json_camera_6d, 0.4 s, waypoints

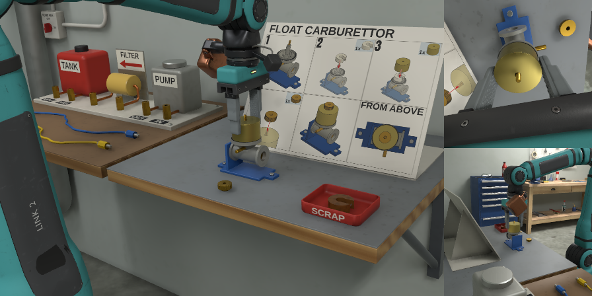R 47 -49 1080, 6 94 34, -62 30 -72, 59. Camera 1231, -6 -94 -34
{"arm": {"position": [0.047, -0.049, 1.080], "rotation": [0.782, 0.170, -0.599, -0.620, 0.303, -0.724], "gripper": 0.059}}

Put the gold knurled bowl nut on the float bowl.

{"arm": {"position": [0.046, -0.059, 1.076], "rotation": [0.779, 0.175, -0.602, -0.624, 0.305, -0.719], "gripper": 0.070}}
